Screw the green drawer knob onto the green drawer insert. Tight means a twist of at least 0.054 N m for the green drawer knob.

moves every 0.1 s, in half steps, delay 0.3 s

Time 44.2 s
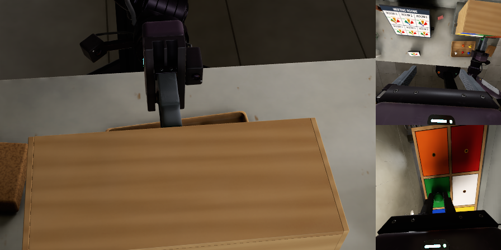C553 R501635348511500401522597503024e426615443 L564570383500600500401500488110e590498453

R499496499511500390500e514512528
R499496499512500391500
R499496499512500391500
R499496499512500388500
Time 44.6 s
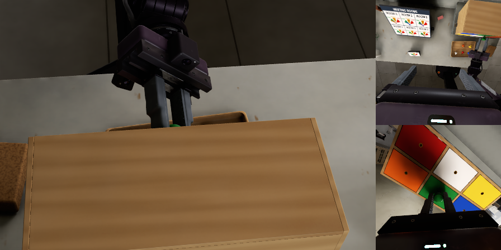C553 R501635348511500401587548510024e429618450 L564570383500600500401500488110e590498453

R499496499512500388500e523508531
R499496499512500391500
R499496499512500391500
R499496499511500390500
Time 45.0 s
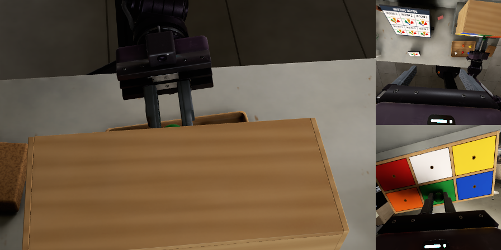C553 R501635348512500401594466511024e433621459 L564570383500600500401500488110e590498453

R499496499511500390500e531504531
R499496499514500390500
R497496497514500390500
R497498497512502391500e538498530
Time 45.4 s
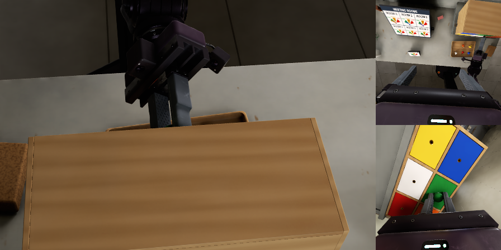C553 R501635348512500401538407505024e438622467 L564570383500600500401500488110e590498453

R497498500512502391500
R497498500511500390500e524496515
R497498500511500390500e508498500
R497498500511500398500e501500493
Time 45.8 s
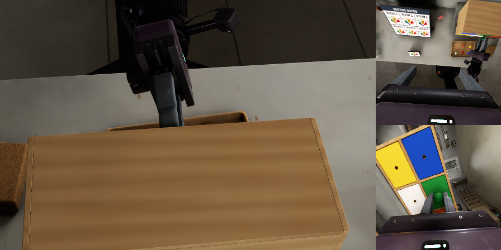C553 R501635348511500401457410495024e446622475 L564570383500600500401500488110e590498453

R497498500507500436500
hold
hold
hold
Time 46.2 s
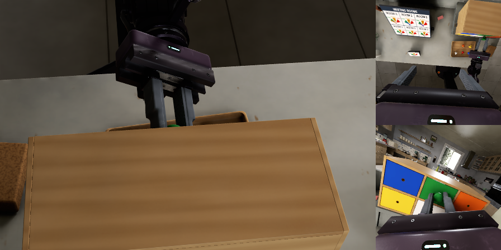C553 R501635348512500401409459489024e447622476 L564570383500600500401500488110e590498453

R499498499500500500514
R499498499500500500508
hold
hold
R499498501500500500496
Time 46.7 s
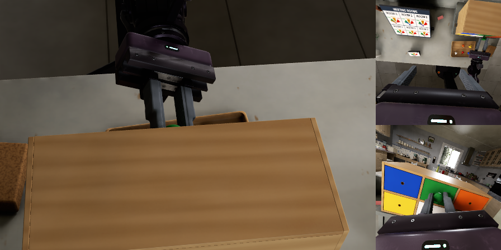C553 R501635348512500401409461489030e447621476 L564570383500600500401500488110e590498453

R499498504
R499498504500500508500
R499498504495500548500e480502477
R497498503489500588500
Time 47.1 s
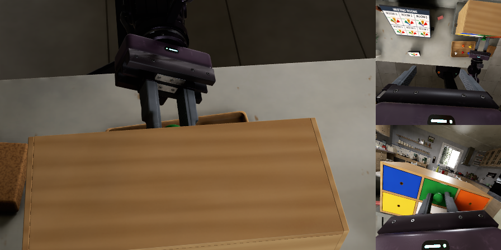C553 R501635347512500401409460489032e447621476 L564570383500600500401500488110e590498453

R496500501488500606500
R497498503488500609500e467500456
R499498504488500609500
R497498503488500609497
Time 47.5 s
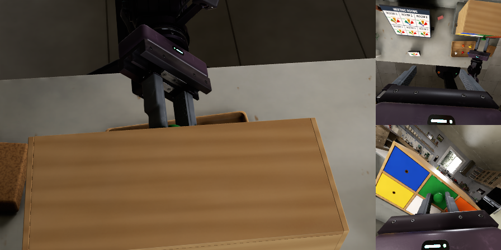C553 R501635348512500401444417493034e441622471 L564570383500600500401500488110e590498453

R497498503488500609497e474494455
R499498504488500609500
R497498503488500609500
R499498501488500609500e483490458
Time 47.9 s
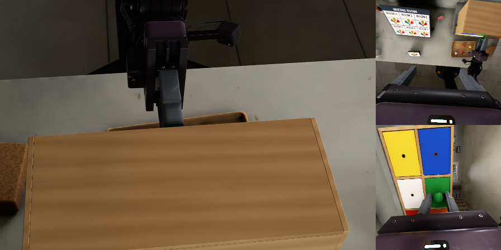C553 R501635348512500401524403503034e434621462 L564570383500600500401500488110e590498453

R497498500488500609500
R499498501486500608500
R497498503486500608500e490484459
R497498503488500609500
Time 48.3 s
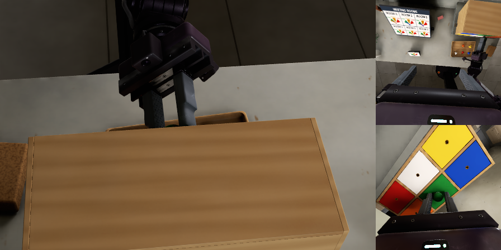C553 R501635348512500401588453510031e430619453 L564570383500600500401500488110e590498453

R497498500488500609500
R499500501488500609500
R499498501486502610500e497482463
R499498501488500609500
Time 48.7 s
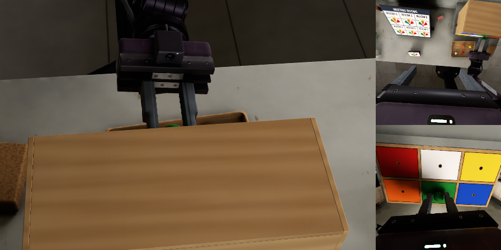C553 R501635348512500401593534511031e427616446 L564570383500600500401500488110e590498453

R499498501488500609500
R497498503488500609500e501480467
R497498503486500610500
R499498501488500609500
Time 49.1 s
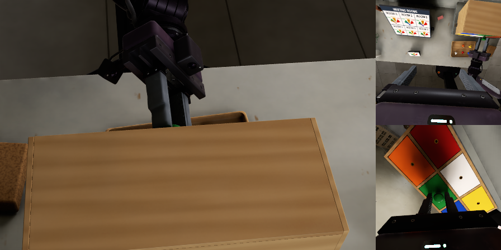C553 R501635348512500401536593504031e426612439 L564570383500600500401500488110e590498453

R499500501488500609500e506482469
R499498501488500609500
R499498501488500609500e506492486
R497498503486500608500
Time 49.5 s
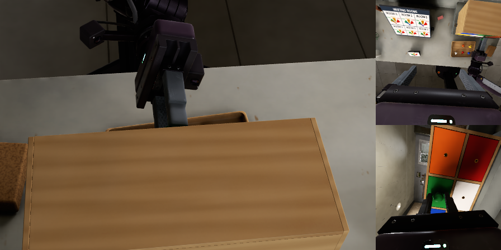C553 R501635348512500401455589495031e425608432 L564570383500600500401500488110e590498453

R499498504486500610500e504498496
R499496501486500610500
R500498503488500609500
R499498501488500600496
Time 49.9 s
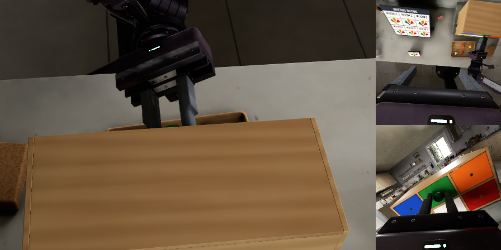C553 R501635348511500401404526489031e426606430 L564570383500600500401500488110e590498453

R499500501492500562500
R497498503497500523500
hold
R497498503501500499496
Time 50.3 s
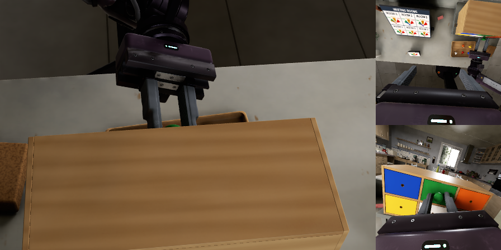C553 R501635348512500401410458490031e427604427 L564570383500600500401500488110e590498453

hold
R499498501499500499496
hold
R499498501500500492500
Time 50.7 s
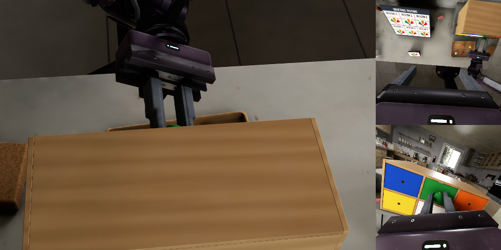C553 R501635348512500401410457489025e426604426 L564570383500600500401500488110e590498453

R497498500505500455500
R497498500511500412500e499512516
R497498500512500394500
R499498499512500391500
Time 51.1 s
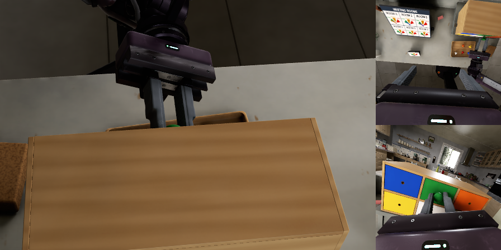C553 R501635348512500401405471489024e426605428 L564570383500600500401500488110e590498453

R499498499512500391500e502518524
R499498499512500391500
R499498499514500390500
R500498497514500390500e507518524
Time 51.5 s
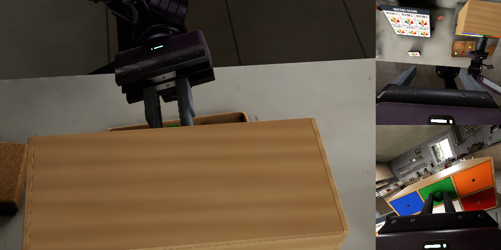C553 R501635348512500401414551490024e426608433 L564570383500600500401500488110e590498453

R500498497512502391500
R500498497512502391500
R500498497512500388500e507514527
R500498497512500388500
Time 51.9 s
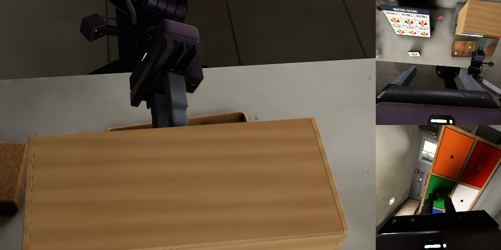C553 R501635348511500401480598498024e426613439 L564570383500600500401500488110e590498453

R499496499512500391500
R499496499512500391500
R499496499511500390500e511512528
R499496499511500390500
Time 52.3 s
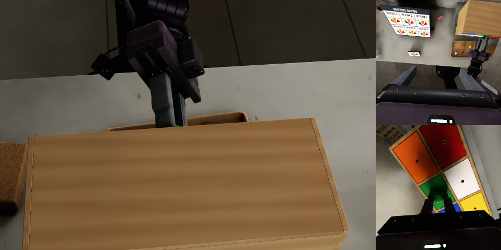C553 R501635348511500401560580507024e428616447 L564570383500600500401500488110e590498453

R499496499512500391500
R499496499512500391500
R499496499512500388500e521508532
R499496499512500388500
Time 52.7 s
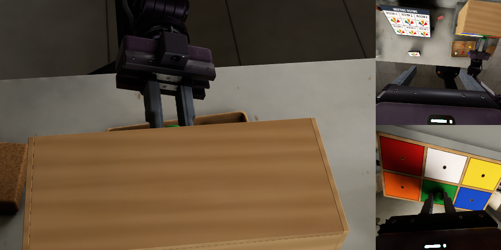C553 R501635348511500401599509511024e431619454 L564570383500600500401500488110e590498453

R499496499511500390500
R499496499512500391500
R499496499512500391500e528504531
R497496497511500390500
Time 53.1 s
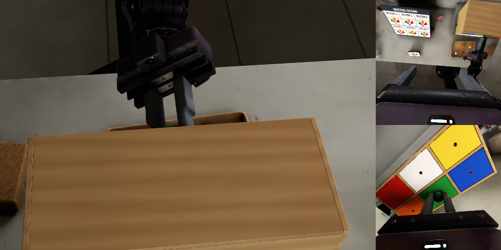C553 R501635348511500401572431508024e436621463 L564570383500600500401500488110e590498453

R497496497511500390500
R497498497512500391500
R497498497512500391500e537496525
R496498499514500390500e520498508
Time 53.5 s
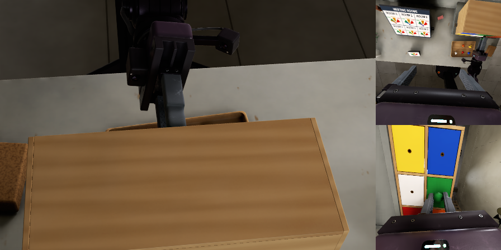C553 R501635348512500401497400500024e442622472 L564570383500600500401500488110e590498453

R497498500514500390500e507498499
R499498499512502397500e506498494
R499498499507502436500
hold
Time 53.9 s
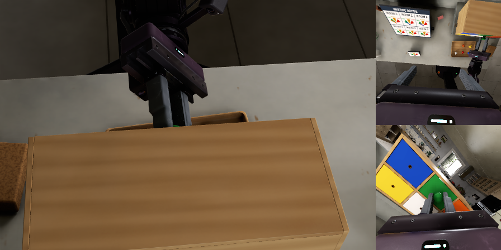C553 R501635348512500401424436491024e446622476 L564570383500600500401500488110e590498453

R499498499500500497500
hold
hold
R497498500500500500514
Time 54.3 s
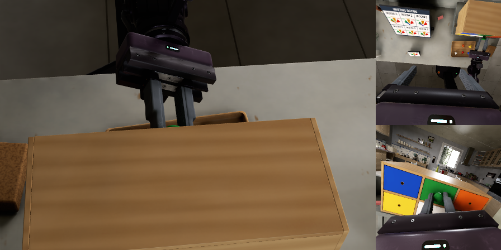C553 R501635348511500401409460490024e447621476 L564570383500600500401500488110e590498453

R497498500500500500508
R499498499500500503500
hold
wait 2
R499498504499500507500
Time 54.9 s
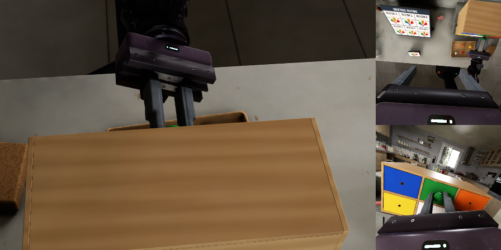C553 R501635347511500401409460490032e447621476 L564570383500600500401500488110e590498453

R499498504495500545500
R497498503489500588500e467504465
R497498503488500606500
R496498501488500609500
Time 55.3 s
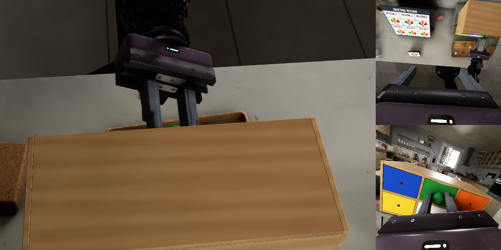C553 R501635347511500401412454490032e446622475 L564570383500600500401500488110e590498453

R497498503488500609500e467498456
R499500504488500609500
R499500504488500609500
R499498504488500609500e477492458
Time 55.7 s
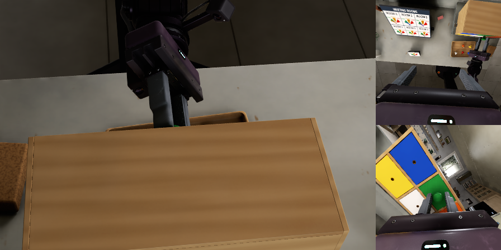C553 R501635348512500401472404497032e438622466 L564570383500600500401500488110e590498453

R497498503488500609500
R497498500488500609500
R497498500488500609500e486488458
R499498501488500609500
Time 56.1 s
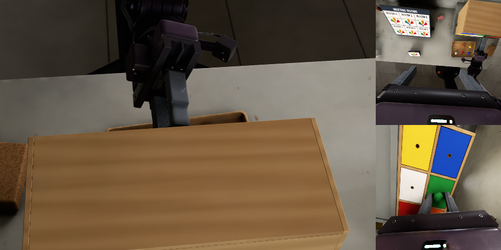C553 R501635348512500401552415506032e432620458 L564570383500600500401500488110e590498453

R499498501488500609500e490484459
R500498503488500609500
R497498503486500610500
R497498503488500609500e493484462
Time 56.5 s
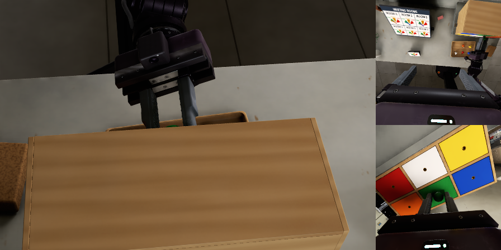C553 R501635348512500401598483512032e428618450 L564570383500600500401500488110e590498453

R497498500486502608500
R499498501486500608500
R499498501488500609500e497480466
R499498501488500609500
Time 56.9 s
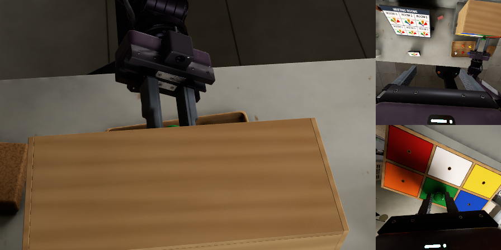C553 R501635348511500401578562509032e426614442 L564570383500600500401500488110e590498453

R499498501486500610500
R497498503488500609500e503482469
R497498503488502609500
R499498501488502609500
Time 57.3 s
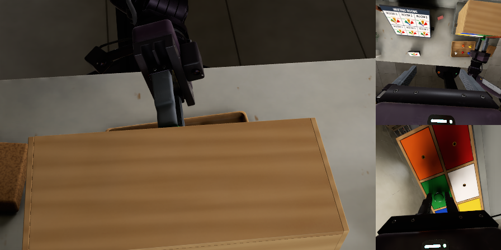C553 R501635348512500401506600501032e426610436 L564570383500600500401500488110e590498453

R499498501488500609500
R499498501488500609500e503490486
R497498503488500609500e501498499
R499498504488500609500
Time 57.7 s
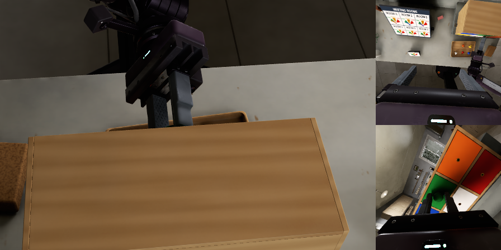C553 R501635348511500401430571492032e426606430 L564570383500600500401500488110e590498453

R497498503488500609500
R499498501488500603496
R499498501493500564500
R499498501
